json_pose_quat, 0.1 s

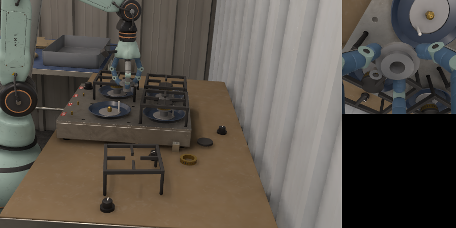R 308 108 210, 2 -1 -100, -16 99 -1, 45, tips 0 -32 146, 26 15 146, -26 15 146. Base. Camera 456 -1279 659, 1 93 -37, 100 2 7
{"arm": {"position": [0.308, 0.108, 0.210], "rotation": [0.007, -0.081, 0.997, -0.005], "gripper": 0.045, "thumb": [0.000, -0.032, 0.146], "index": [0.026, 0.015, 0.146], "middle": [-0.026, 0.015, 0.146]}, "base": [0.000, 0.000, 0.000]}

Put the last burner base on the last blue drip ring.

{"arm": {"position": [0.262, 0.126, 0.190], "rotation": [0.002, -0.206, 0.978, -0.002], "gripper": 0.030, "thumb": [0.000, -0.017, 0.142], "index": [0.010, 0.005, 0.140], "middle": [-0.011, 0.004, 0.140]}}
